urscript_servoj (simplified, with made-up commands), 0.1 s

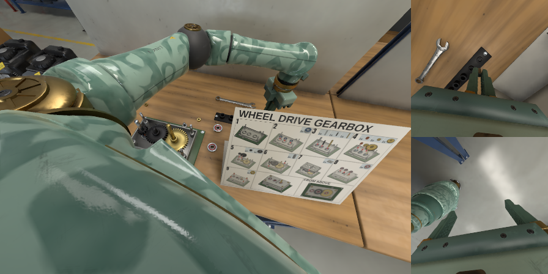R joints 170 38 108 132 30 10 -111, 120 -527 129, 0 -1 -100, 1 -100 1, 110. L joints 87 16 -92 70 115 -100 49, 551 85 109, 0 0 -100, -59 -80 0, 8. Torso joints 369. Base. Head 40 60. Camera 106 43 539, 38 32 -87, 64 -77 0
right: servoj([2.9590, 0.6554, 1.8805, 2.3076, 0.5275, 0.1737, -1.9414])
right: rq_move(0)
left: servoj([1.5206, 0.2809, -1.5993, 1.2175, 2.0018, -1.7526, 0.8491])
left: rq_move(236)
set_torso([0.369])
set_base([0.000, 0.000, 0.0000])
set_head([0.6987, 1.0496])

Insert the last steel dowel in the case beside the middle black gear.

right: servoj([2.9660, 0.6528, 1.8757, 2.3146, 0.5281, 0.1683, -1.9428])
left: servoj([1.5211, 0.2876, -1.5990, 1.2270, 2.0012, -1.7515, 0.8514])
left: rq_move(255)
set_base([-0.002, 0.002, 0.0057])
